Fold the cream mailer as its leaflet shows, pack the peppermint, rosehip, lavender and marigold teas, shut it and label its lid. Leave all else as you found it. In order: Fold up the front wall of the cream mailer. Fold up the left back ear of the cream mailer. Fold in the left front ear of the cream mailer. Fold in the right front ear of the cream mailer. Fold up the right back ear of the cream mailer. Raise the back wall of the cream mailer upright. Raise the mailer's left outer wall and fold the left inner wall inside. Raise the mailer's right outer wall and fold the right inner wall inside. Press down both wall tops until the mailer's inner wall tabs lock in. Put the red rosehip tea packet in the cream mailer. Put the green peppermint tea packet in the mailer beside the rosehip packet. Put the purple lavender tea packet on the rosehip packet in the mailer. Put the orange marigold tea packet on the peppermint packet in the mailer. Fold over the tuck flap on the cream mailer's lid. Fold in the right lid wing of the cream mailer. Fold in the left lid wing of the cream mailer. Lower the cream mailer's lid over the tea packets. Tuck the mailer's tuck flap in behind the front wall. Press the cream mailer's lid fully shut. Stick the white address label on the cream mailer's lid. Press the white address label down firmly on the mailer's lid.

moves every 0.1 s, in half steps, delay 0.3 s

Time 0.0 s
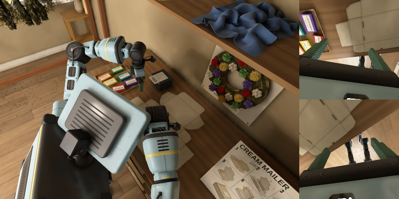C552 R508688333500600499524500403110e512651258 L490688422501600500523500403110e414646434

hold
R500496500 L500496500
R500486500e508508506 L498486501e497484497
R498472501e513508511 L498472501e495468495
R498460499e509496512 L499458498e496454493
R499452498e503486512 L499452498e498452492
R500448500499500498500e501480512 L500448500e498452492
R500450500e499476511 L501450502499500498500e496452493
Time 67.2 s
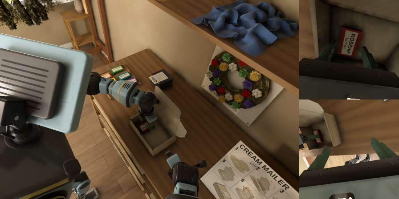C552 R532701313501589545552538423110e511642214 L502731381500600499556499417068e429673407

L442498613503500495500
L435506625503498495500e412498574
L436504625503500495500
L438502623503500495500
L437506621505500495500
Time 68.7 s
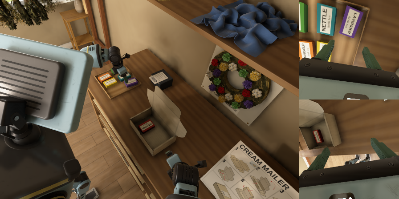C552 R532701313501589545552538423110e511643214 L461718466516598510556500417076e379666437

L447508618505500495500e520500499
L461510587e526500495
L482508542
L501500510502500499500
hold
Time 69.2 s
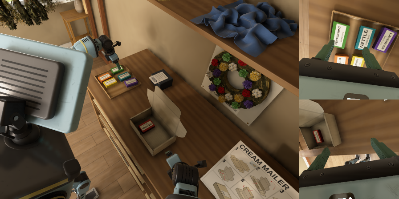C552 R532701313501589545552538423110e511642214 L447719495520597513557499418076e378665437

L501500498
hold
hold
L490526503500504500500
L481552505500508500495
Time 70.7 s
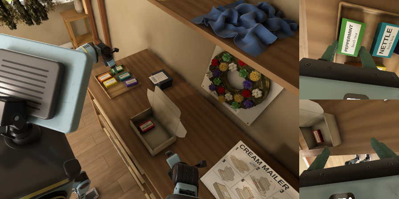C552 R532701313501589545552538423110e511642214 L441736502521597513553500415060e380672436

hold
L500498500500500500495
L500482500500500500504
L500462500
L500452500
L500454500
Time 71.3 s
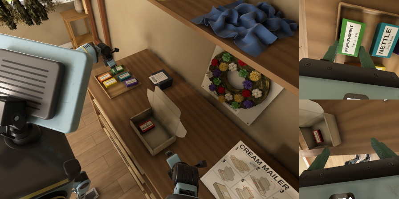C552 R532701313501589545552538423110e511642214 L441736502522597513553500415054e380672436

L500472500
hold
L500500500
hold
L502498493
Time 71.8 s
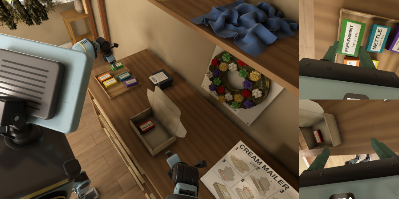C552 R532701313501589545552538423110e511642214 L441726502521597513553500415054e378668437

L521492461
L539484423e466490505
L549478400e466488503
L554476386e482492503
L556478379498498501500e496494501
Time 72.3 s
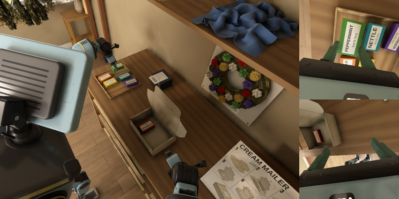C552 R532701313501589545552537423110e511642214 L443725498522597513553500415054e376668437

L556476377e508496500
L557476375e518496499
L555478373499500498500e529496498
L555480373e540496495
L553482374e550498493
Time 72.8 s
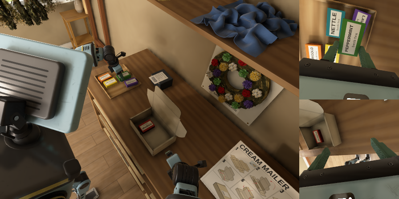C552 R532701313501589545552537423110e511642214 L458718465521597514553500415054e372666438

L551486374e561500490
L551490374500498500500e569502486
L553490374e577502479
L553492374e582500474
L555496373
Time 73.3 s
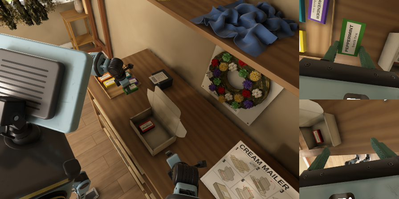C552 R532701313501590545552537423110e511642214 L471714434522597514554500416054e383665437

L558500377
L564502377500498500500
L569506382
L575510386e597500422
L581510393e592496413
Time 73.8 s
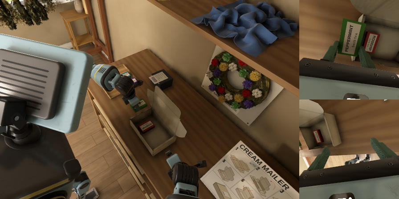C552 R532701313501590545552537423110e511643214 L486712400522597514554500416054e406666428

L580510404e582498412
L571518419e566506416
L557530441499498498500e547512429
L538546465
L519562485
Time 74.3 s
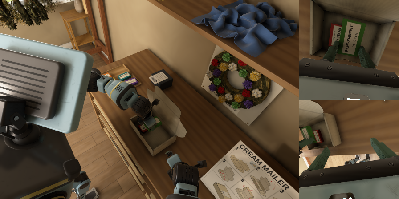C552 R532701313501590545552537423110e511642214 L508715368521597514555500417054e431666407

L505568497
L501562502
L499554502
L500536500
L500516500
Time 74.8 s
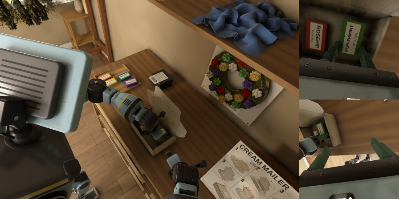C552 R532701313501589545552537423110e511642214 L515729361521597514556500417054e438673394

hold
hold
L500500500502500499513
hold
hold
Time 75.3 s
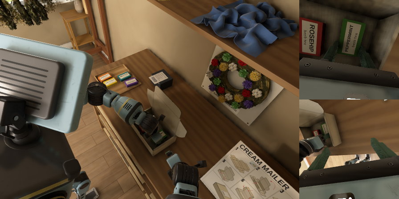C552 R532701313501589545552538423110e511642214 L515736361521597514556500417054e438677393

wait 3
L500494500
L500462500e502474508
L500426500
L501408502
L496416509
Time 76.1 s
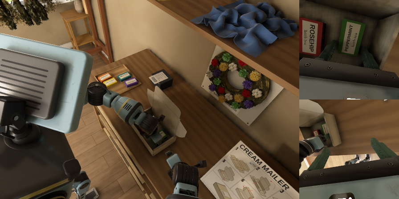C552 R532701313501589545552538423110e511642214 L515736361521597515556500417067e438677393

L478446547498502501500
L456482591e449490580
L444498615500502500500e433496591
L440498616501502502500e426498586
L443498611499504502500e423500577
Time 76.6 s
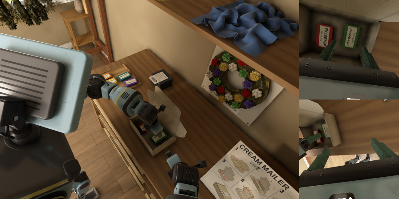C552 R532701313501589545552538423110e511642214 L513716365522597514555500417067e436667399

L443496611e419498569
L443494611500504500500e419496561
L444496615500506500500e417496554
L448498616500506500500e423496544
L455496616500506500500e429494536
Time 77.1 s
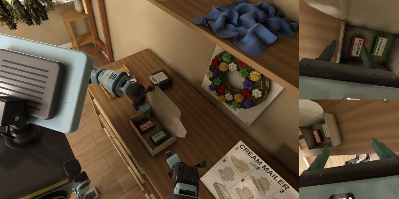C552 R532701313501589545552538423110e511643214 L499715392522597513553500415067e417667421

L459502617501506502500e439496527
L463500622e448496520
L466502621500504500500e459496515
L468508620e468498511
L470510620500502500500
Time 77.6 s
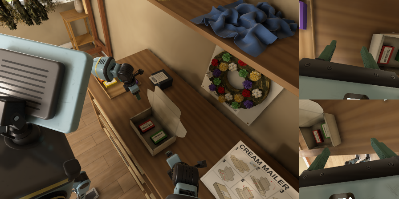C552 R532701313501589545552538423110e511642214 L484714427523597512548500412067e396666433

L473512615500502500500
L473520613
L475524600502502499500
L485516560
hold
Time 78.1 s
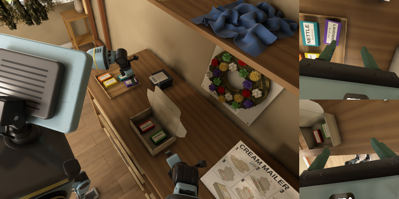C552 R532701313501589545552538423110e511642214 L477716456523597511546499411067e389665435

hold
L501500498
hold
hold
hold
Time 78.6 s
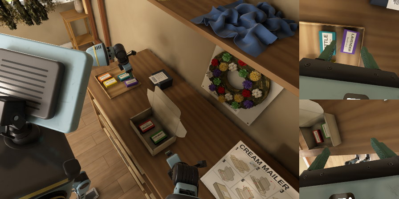C552 R532701313501589545552538423110e511642214 L473719473523597511545500411067e390667435

L500502500
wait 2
L502500499
hold
L501514498
L503540495
L505558495
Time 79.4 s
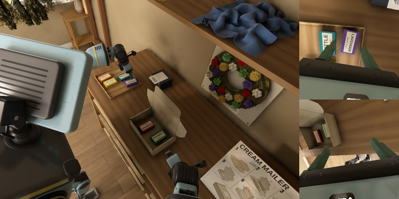C552 R532701313501589545552538423110e511642214 L473720473523597512545500411067e390667435

L503556497e509518495
L501548498500498500495e507514496
L499538498
L499528498
L501512502
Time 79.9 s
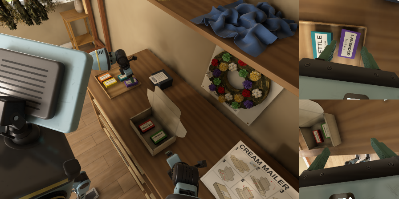C552 R532701313501589545552538423110e511642214 L474730472523597512545500411067e391671433

hold
L500500500
L499500498500500500495
hold
L500500500500500500495
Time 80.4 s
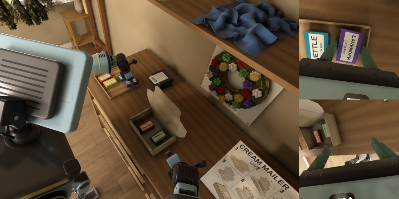C552 R532701313501589545552538423110e511642214 L474736472523597512546500411062e392673433

L500500500500500500495
hold
L500500500500500500495
hold
L500500500500500500495
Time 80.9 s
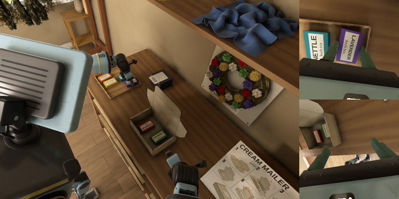C552 R532701313501589545552538423110e511642214 L474736472523597512546500411055e392673433

L500490500500500500504
L500472500
L501456502
L500452500
L500464500
L500482500
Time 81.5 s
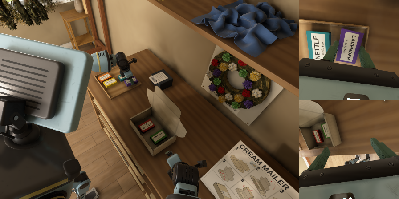C552 R532701313501589545552538423110e511642214 L474732472523597512546500411054e391672433

hold
hold
L516492452
L531486400500498500500e497494503
L535480377e502490501
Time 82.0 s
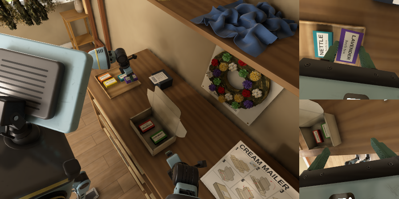C552 R532701313501589545552538423110e511642214 L474726472523597512546500411054e391669434

L531478378500498500500
L528474381498496501500
L520472383498496501500
L517466379500496500500e527488493
L515464380500496500500e534486489
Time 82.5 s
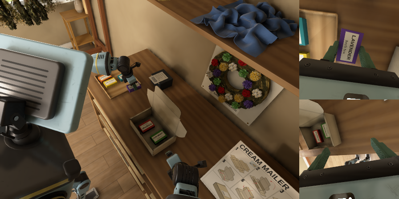C552 R532701313501589545552538423110e511642214 L480722448523596513547500412054e391668434

L520466383500494500500e547488483
L529474386498494501500e559492474
L544490389498494501500e573496464
L557498397500494500500
L564516406
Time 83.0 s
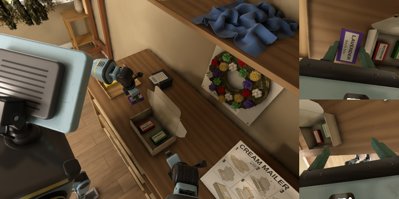C552 R532701313501590545552537423110e511642214 L486713413522597513552500414054e399666431

L565520420500496500500
L554536438
L539546460
L521554480
L508556492e505522488
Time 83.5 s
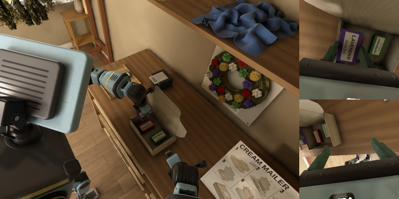C552 R532701313501589545552537423110e511643214 L502715388521597514556500417054e421667418

L501550498
L500540500
L498524501
hold
hold
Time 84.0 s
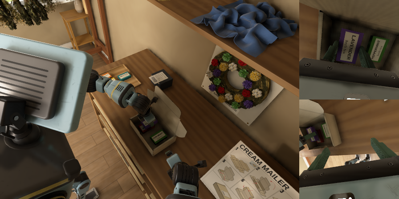C552 R532701313501589545552538423110e511642214 L506728384521597514556500417054e426673411

L500500500
L500500500500500500514
hold
hold
hold
hold
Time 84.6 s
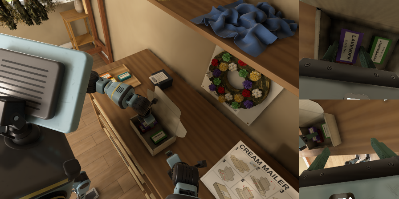C552 R532701313501589545552538423110e511642214 L506731384521597514556500417055e426674411

hold
L500496500
L500472500
L500446500
L502432499
L496438507500502500538
L468462542501518504500e467474538
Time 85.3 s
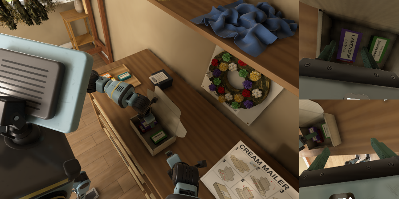C552 R532701313501589545552538423110e511642214 L506727384521597514556500417068e426673412

L435488582500534508500e427484567
L418500603500542508500e406492575
L416502604500546508500e402496566
L418502601501546510500e405494555
L418502601501544510500e407492546
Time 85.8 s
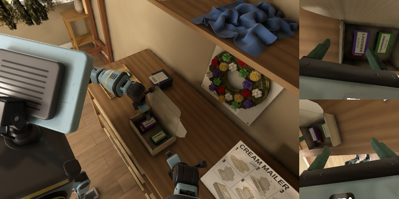C552 R532701313501589545552538423110e511642214 L497716395520597511541502409104e418667420

L418502601501544510500e410492537
L416502604501544510500e413492530
L419502601501544510500e421492521
L418502603501544510500e424492517
L418500603500546508500e428494511
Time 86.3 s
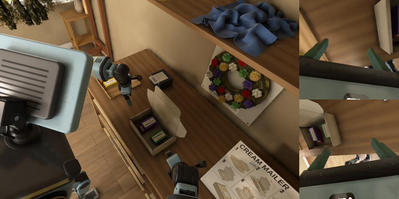C552 R532701313501589545552538423110e511642214 L474716423516599505500505400106e392665434

L416502604500546508500e438492508
L418500603503544510500
L418502603503544510500
L419502601500544508500
L419506599500544508500
